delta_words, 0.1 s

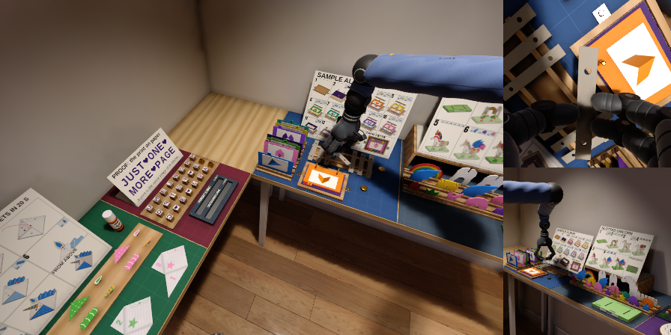R 349 716 703, -1 100 1, -90 -1 -44, 12, tips 0 -20 159, 15 15 160, -15 15 160. Base. Camera 1589, 0 75 66, 100 0 0

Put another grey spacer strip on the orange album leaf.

R left 26 near 25 ccw 18 close 12t500503499i500497499m500499500 B500500500
